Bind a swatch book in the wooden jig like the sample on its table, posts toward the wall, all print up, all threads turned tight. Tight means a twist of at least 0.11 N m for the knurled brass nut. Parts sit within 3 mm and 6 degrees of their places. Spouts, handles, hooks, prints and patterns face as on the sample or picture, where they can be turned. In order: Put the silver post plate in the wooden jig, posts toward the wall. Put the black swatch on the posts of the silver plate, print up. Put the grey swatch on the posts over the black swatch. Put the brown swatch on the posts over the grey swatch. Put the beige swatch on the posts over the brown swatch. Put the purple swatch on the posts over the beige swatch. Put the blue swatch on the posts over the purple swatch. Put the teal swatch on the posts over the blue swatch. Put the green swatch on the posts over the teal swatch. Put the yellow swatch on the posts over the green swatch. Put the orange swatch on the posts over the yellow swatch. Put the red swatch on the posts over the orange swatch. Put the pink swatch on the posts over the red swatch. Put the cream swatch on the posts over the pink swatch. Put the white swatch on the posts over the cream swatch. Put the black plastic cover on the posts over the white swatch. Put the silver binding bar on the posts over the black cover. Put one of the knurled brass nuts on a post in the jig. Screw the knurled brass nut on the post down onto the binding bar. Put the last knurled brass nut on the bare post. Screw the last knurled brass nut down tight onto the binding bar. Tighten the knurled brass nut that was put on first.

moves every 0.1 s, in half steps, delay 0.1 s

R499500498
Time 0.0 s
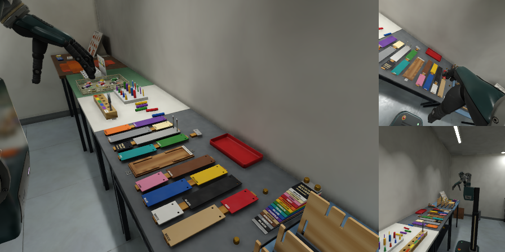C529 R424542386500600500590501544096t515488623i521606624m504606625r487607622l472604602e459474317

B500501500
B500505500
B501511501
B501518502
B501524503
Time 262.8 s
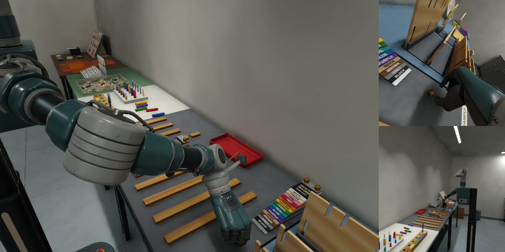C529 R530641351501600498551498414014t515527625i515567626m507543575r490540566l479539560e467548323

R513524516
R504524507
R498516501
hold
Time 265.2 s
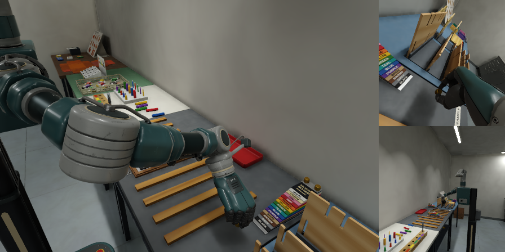C529 R531627355501600499552498414004t515533624i516560625m507544564r490541557l478541551e466546321

R462466587
R456488604t502510498r499502499
R454496605
R451498604e541492566
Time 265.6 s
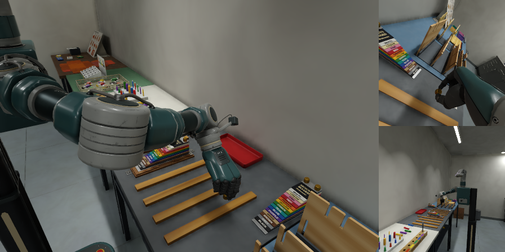C529 R524621373501600498552498414004t515533624i516560625m507545563r490543556l478542551e470544326

R451500604501500502500
R453498603
R454498605
R451500604
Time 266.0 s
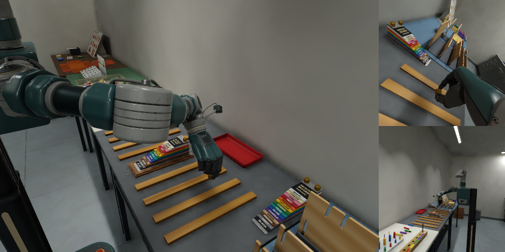C529 R515621394501600498552498414004t516533625i516560625m507545563r490543556l478542551e479543340

R452500606
R451500604
R454498605e521504597
R451498604
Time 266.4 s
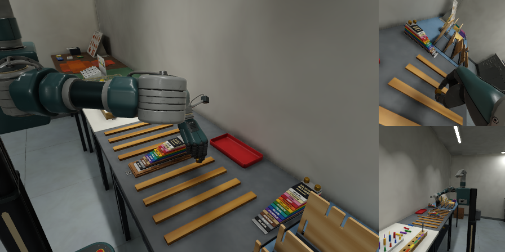C529 R507621412501600498552498414004t516533625i516560625m507545563r490543556l478542551e485545358

R451500604
R451502604501500502500
R455498602
R455498599
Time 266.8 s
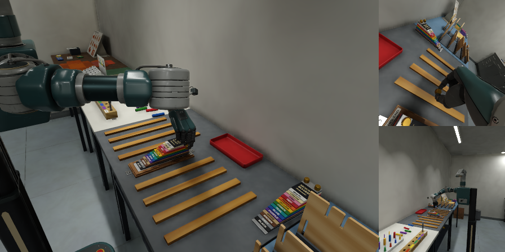C529 R497621436500600498552498414004t516533625i516560625m507545563r490543556l478542551e487546379

R456502596
R459502590
R462504580
R473508556
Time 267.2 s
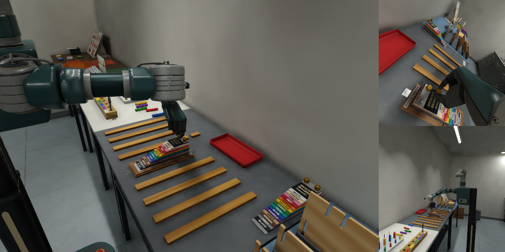C529 R489621453500600498552498414004t516533625i516560625m507545563r490543556l478542551e484549398

R484510530
R494506509
R497502502
hold
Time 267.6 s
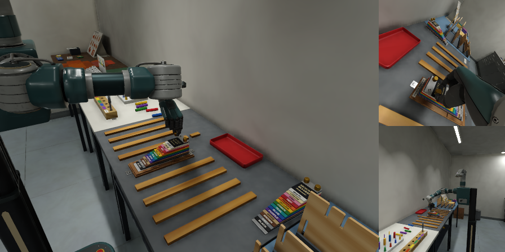C529 R486623461500600498552498414004t516533625i516560625m507545563r490543556l478542551e482551406

hold
hold
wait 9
R506500506
R517502511e496490515
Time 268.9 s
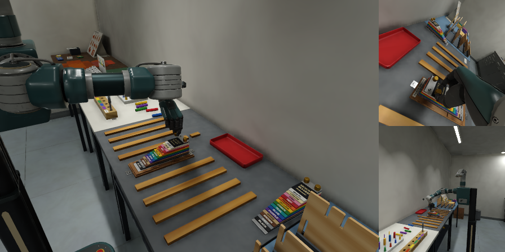C529 R486623461500600498552499414004t516533625i516560625m507545563r490543556l478542551e482551406

R519504514e493482519
R516502513e495486518
R508504509e496498512
R501506502
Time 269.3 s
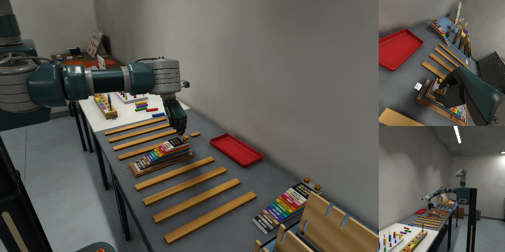C529 R490624463500600498552498414004t516533625i516560625m507545563r490543556l478542551e481548409

R498504501
R497508499
hold
hold
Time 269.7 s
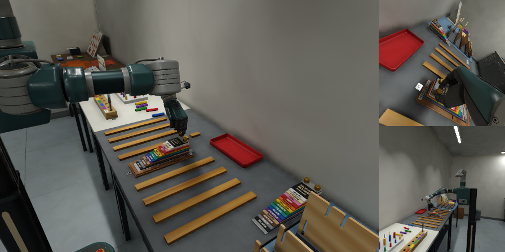C529 R490625464500600498552499414004t516533625i516560625m507545563r490543556l478542551e481549409

hold
hold
hold
R496502501
R497500502
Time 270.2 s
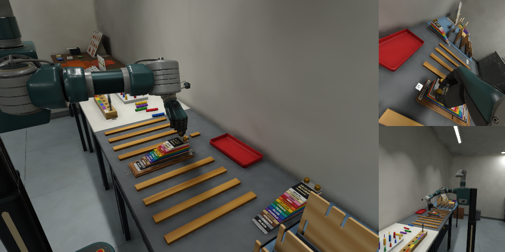C529 R490625464500600498552499414004t516534625i516560625m507545563r490543556l478542551e481549409

hold
hold
R494502502
hold
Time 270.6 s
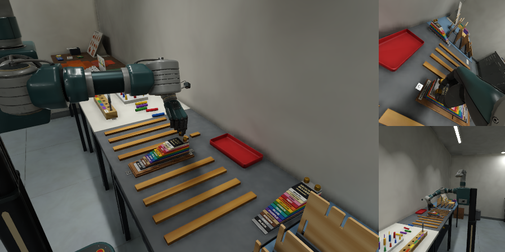C529 R490625464500600498552499414004t516534625i516560626m507545563r490543556l478542551e481549410

R493500500
R496498498
hold
R498498497
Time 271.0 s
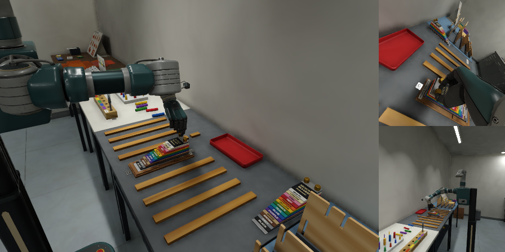C529 R490625464500600498552499414004t516534625i516560625m507545563r490543556l478542551e481549410

R499498498
hold
R500500500
hold
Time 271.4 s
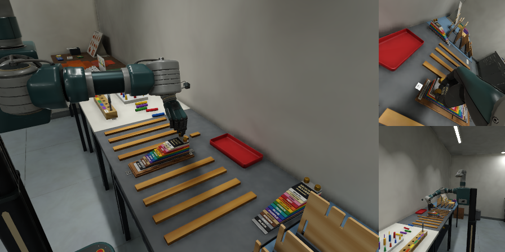C529 R490625463500600498552499414004t516534625i516560625m507545563r490543556l478542551e481549409

R499500503
hold
R497498502
R496498501
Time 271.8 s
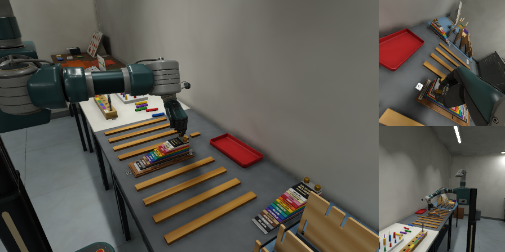C529 R490625464500600498552499414004t516534625i516560625m507545563r490543556l478542551e481549410

R496500501
R497502499
R497502499
hold
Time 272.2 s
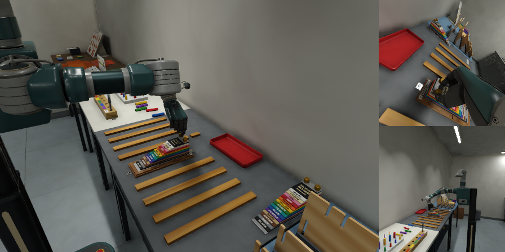C529 R490625464500600498552499414004t516534625i516560625m507545563r490543556l478542551e481549410

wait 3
Rt500502499i500498499m500500501r500500501l500500501
Rt500496500i500504500m500500502r500499502
Rt499496500i502504500m500500503r500499502l500499502
Rt495498500i506503500m500500503r500499502l501499502
Rt490502500i510499500r500500502l501499502
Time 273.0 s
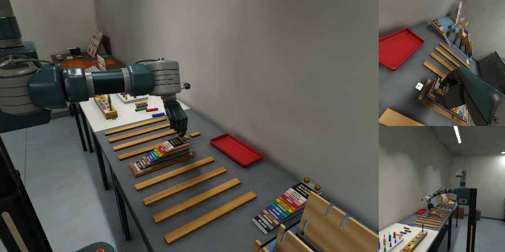C529 R490626464500600498552499414008t516531625i517563625m507545565r490542557l478542552e481549409

Rt488505500i511495500m500500502
Rt492506500i507494500r500500501l500500501
Rt498507500i501493500m500500502r500500501l500500501
Rt504508500i496492499r500500501
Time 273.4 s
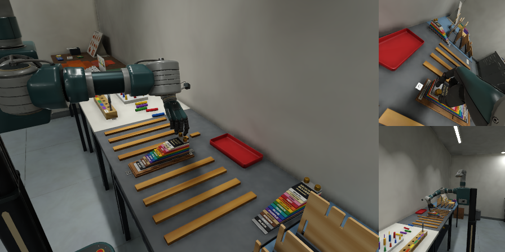C529 R490626464500600498552499414003t504534625i529560626m507545567r490542559l478541554e481549409

Rt506508499i495492498r500500501
Rt507504499i496495498l501500501
Rr500500501
Rt507503499i496496498
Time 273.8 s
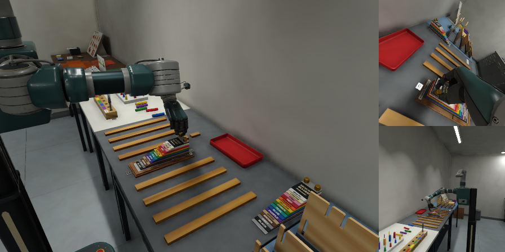C529 R490626464500600498552499414000t505538625i526556626m507545569r490542560l478541555e481549410

Rt508504499i496496498m500500501
Rt508504499i495496498
Rt508505499i495495498
Rt508506498i495494498
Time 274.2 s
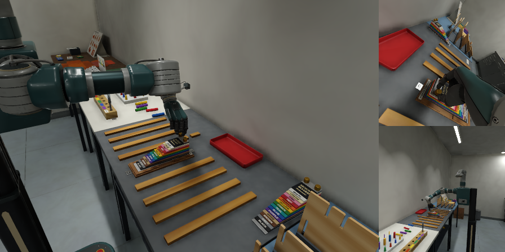C529 R490626464500600498552499414002t509535625i522559626m507545569r490542561l478541556e481549410

Rt508507498i496494498
hold
Rt503500500i498501500
Rt502497500i499504500
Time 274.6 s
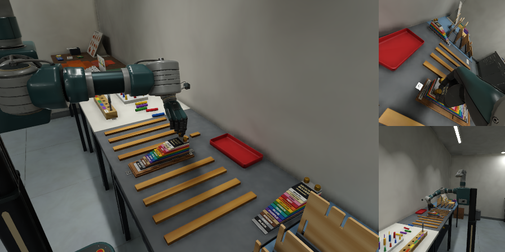C529 R490626464500600498552499414004t515533625i516560626m507545570r490542561l478541556e481549410

Rt501496500i500504500
Rt498497499i504503499
Rt491500500i509500500
Rt487504500i512496500
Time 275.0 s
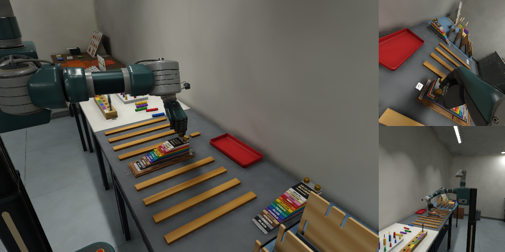C529 R490626464500600498552499414010t516529625i516564626m507545570r490542561l478541556e481549410

Rt488506500i510494500
Rt495507499i504493499
Rt502508499i498493499
Rt507509499i496492499
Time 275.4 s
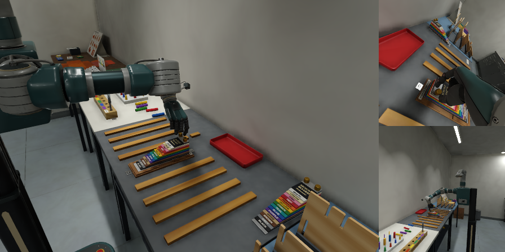C529 R490626464500600498552499414002t503534625i529558625m507545570r490542561l478541556e481549410

Rt507505500i496495499
hold
Rt507503499i497496498
Rt507504499i496496498
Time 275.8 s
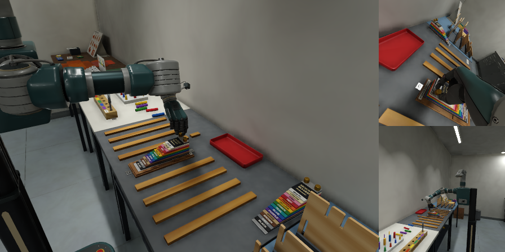C529 R490625464500600498552499414000t506538625i526556626m507545570r490542561l478541556e481549410

Rt508504499i495496498
Rt509504499i495496498
Rt509505498i495495498
Rt509506498i496494498
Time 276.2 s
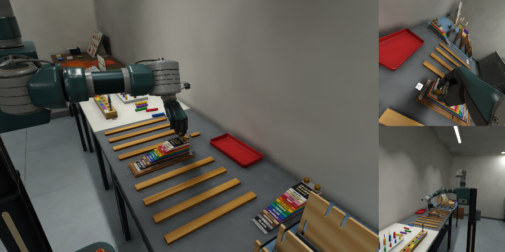C529 R490625464500600498552499414002t510535625i521559626m507545570r490542561l478541556e481549410

Ri497494498
Rt504501500i498500500
Rt503498500i499503500
Rt502496500i499504500
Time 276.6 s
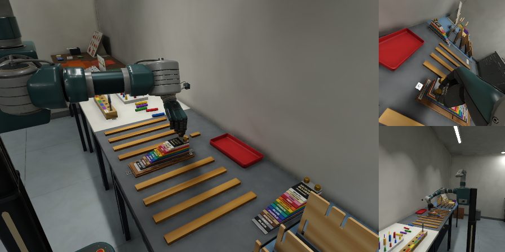C529 R490625464500600498552499414005t515533625i516560626m507545570r490542561l478541556e481549410

Rt499497499i501504499
Rt493499500i506501500
Rt488503500i511498500
Rt488506500i512494500
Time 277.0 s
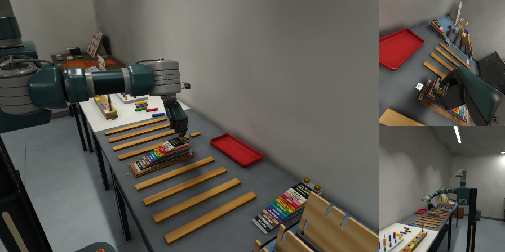C529 R490626464500600498552499414010t514529625i518564625m507545570r490542561l478541556e481549410

Rt493507499i507494499
Rt500507499i501493499
Rt505508499i496492499
Rt506508500i495492499
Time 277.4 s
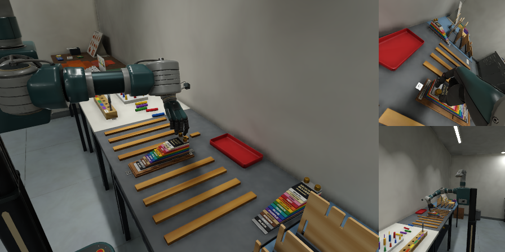C529 R490626464500600498552499414001t503535625i529559625m507545570r490542561l478541556e481549410

Rt506504500i496495499
Ri497496498
Rt507503499i497496498
Rt508504499i496496498
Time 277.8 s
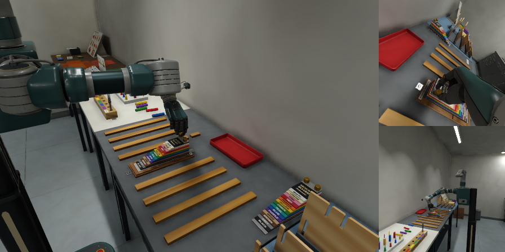C529 R490625464500600498552499414000t506537625i525556626m507545570r490542561l478541556e481549410

Rt509504498i495496498
Rt509505498i495496498
Rt509506498i495495498
Rt508507498i496494498
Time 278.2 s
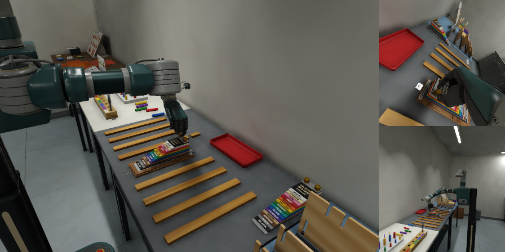C529 R490625464500600498552499414003t511534625i521559626m507545570r490542561l478541556e481549410

hold
Rt503499500i498501500
Rt502496500i499504500
Rt501496500i500504500
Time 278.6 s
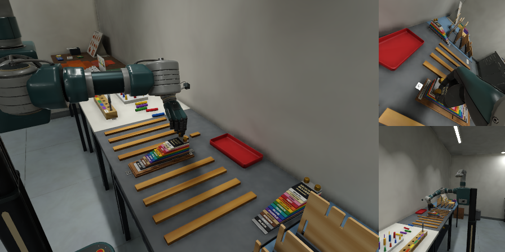C529 R490625464500600498552499414005t516533625i516561626m507545570r490542561l478541556e481549410

Rt496498500i504503500
Rt490501500i510500500
Rt487505500i512496500
Rt490507499i509494499
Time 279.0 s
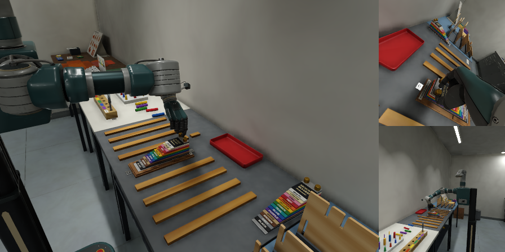C529 R490626464500600498552499414010t512529625i520564626m507545570r490542561l478541556e481549410

Rt497507499i504493499
Rt503508500i498492499
Rt506508500i495492499
Rt507505500
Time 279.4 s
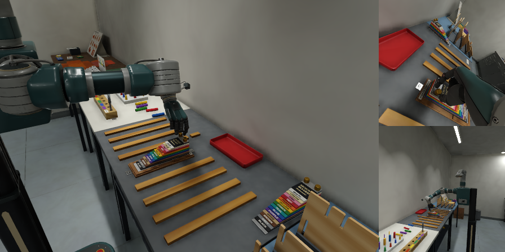C529 R490626464500600498552499414000t504536624i529557625m507545570r490542561l478541556e481549410

Ri497496498
Rt507503499i497496498
Rt507503499i496496498
Rt508504498i495496498
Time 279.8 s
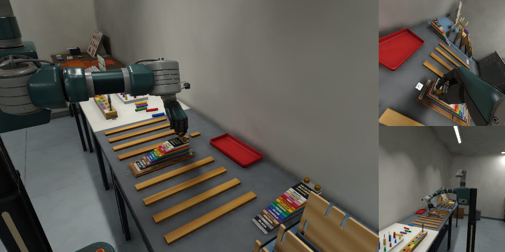C529 R490625464500600498552499414000t506537625i525557626m507545570r490542561l478541556e481549410

Rt509504498i495496498
Rt509505498i495495498
Rt509506498i496494498
hold
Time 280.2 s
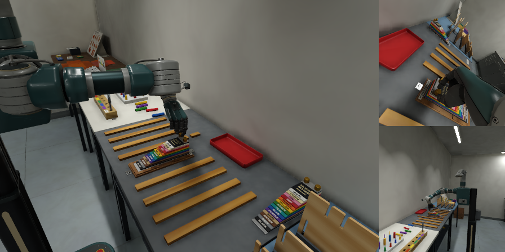C529 R490626463500600498552499414003t511534625i519560626m507545570r490542561l478541556e481549409

Rt504500500i498500500
Rt502497500i499503500
Rt501496500i499505500
Rt498497500i502504500
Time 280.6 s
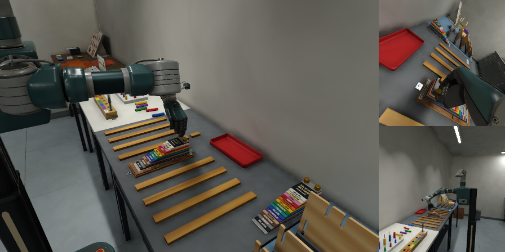C529 R490626464500600498552499414006t516532625i515561626m507545570r490542561l478541556e481549410

Rt493500500i508501500
Rt488504500i512497500
Rt488506500i512494500
Rt494507499i506493499
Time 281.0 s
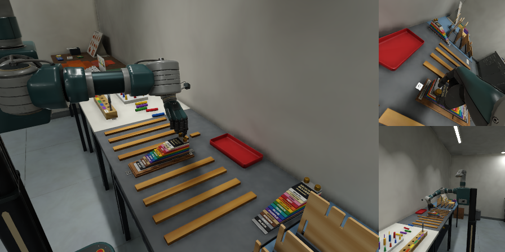C529 R490626464500600498552499414009t510530625i523564626m507545570r490542561l478541556e481549410

Rt501507500i500493499
Rt505508499i495492498
Rt506507499i495493498
Rt506504500i496495499
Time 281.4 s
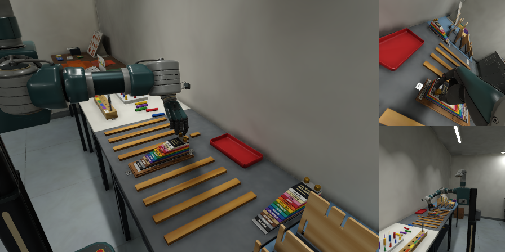C529 R490626464500600498552499414000t505538625i527556625m507545570r490542561l478541556e481549410

Rt507503500i497496499
Rt507503499i496496498
Rt508504499i496496498
Rt508504498i495496498
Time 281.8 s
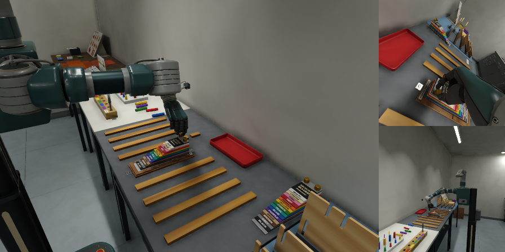C529 R490625464500600498552499414000t507536625i525557626m507545570r490542561l478541556e481549410

Rt508505498i495495498
Rt508506498i495495498
Rt508507498
hold
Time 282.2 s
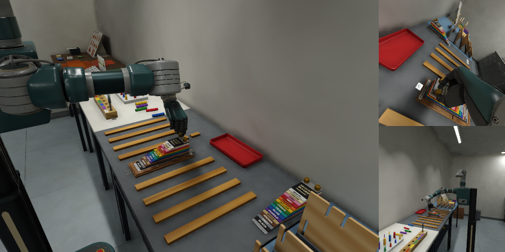C529 R490625464500600498552499414004t513533625i518559626m507545570r490542561l478541556e481549409

Rt503499500i499502500
Rt502496500i499505500
Rt500496500i500504500
Rt495498500i505502500
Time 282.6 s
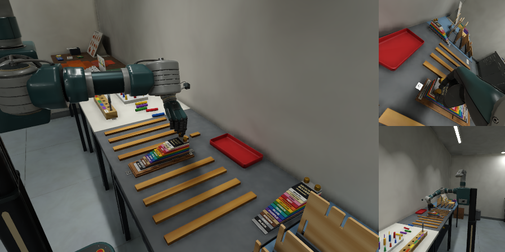C529 R490625464500600498552499414007t517531625i516562626m507545570r490542561l478541556e481549410

Rt489502500i510498500
Rt487506500i512495500
Rt491507499i508494499
Rt498507499i502494499
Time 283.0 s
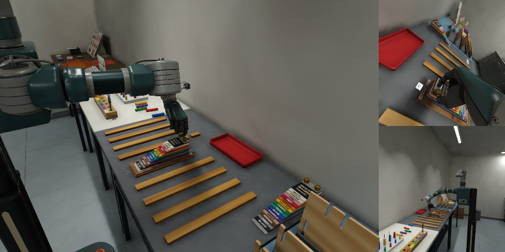C529 R490626464500600498552499414007t507531625i525562626m507545570r490542561l478541556e481549410

Rt504508499i497493499
Rt506508500i495492499
Rt506504500i496495499
Rt506503500
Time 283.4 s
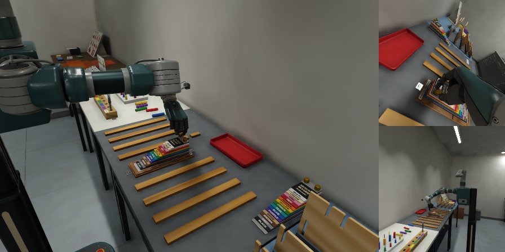C529 R490625464500600498552499414000t505538625i526556626m507545570r490542561l478541556e481549410

Rt507503499i497496498
Rt507503499i496496498
Rt508504498i495496498
Rt509504498i495496498
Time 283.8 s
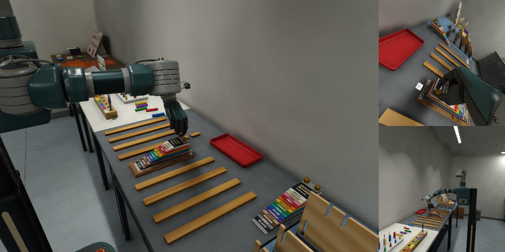C529 R490625464500600498552499414000t507536625i524557626m507545570r490542561l478541556e481549410

Rt509505498i496495498
Rt508506498i496494498
Rt507507498
Rt504500500i498501500
